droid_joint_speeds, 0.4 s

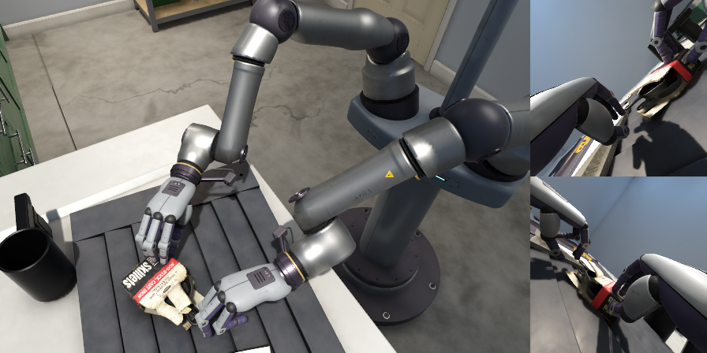R joints 6 59 88 -42 -41 4, 768 -179 71, 58 30 -76, 67 35 65, 22, tips 17 32 137, 24 71 138, 6 72 137, -13 67 133. L joints -19 69 69 23 -31 -45, 783 -6 65, 62 -5 -78, -74 30 -60, 21, tips 17 -33 137, 24 -70 138, 5 -70 138, -11 -30 88. Camera 885 215 745, -45 -46 -77, -72 70 1

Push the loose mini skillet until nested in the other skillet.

[0.00, 0.00, 0.00, 0.00, 0.00, 0.00, 0.93, 0.000, 0.000, 0.000, 0.000, 0.000, 0.000, 0.000, 0.000, 0.000, 0.000, 0.000, 0.000, -0.05, 0.07, -0.10, 0.10, 0.01, -0.08, 0.80, 0.000, 0.000, 0.000, 0.000, 0.000, 0.000, 0.000, 0.000, 0.000, 0.000, 0.000, 0.000]
